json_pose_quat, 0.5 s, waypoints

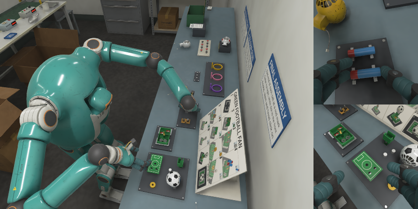R 408 -215 152, 41 50 -77, 77 -64 -1, 68, tips 0 -43 146, 12 42 146, -12 42 146. L 566 218 31, 0 61 -79, 98 -16 -12, 45, tips 0 31 146, 12 -29 146, -12 -32 147. Base. Camera 618 -634 936, -20 67 -72, 97 23 -6
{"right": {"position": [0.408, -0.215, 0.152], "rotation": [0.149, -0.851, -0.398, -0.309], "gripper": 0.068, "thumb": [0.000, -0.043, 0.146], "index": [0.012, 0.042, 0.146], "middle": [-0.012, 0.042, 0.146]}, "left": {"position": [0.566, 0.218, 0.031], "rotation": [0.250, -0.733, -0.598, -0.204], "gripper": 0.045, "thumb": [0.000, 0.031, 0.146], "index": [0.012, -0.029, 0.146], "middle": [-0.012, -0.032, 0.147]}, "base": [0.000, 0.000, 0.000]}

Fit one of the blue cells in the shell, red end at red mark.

{"right": {"index": [0.012, 0.042, 0.147], "middle": [-0.012, 0.042, 0.147]}, "left": {"position": [0.563, 0.212, 0.047], "rotation": [0.254, -0.729, -0.602, -0.204], "gripper": 0.024, "thumb": [0.000, 0.020, 0.142], "index": [0.012, -0.021, 0.145], "middle": [-0.012, -0.020, 0.144]}, "base": [0.000, 0.001, 0.000]}
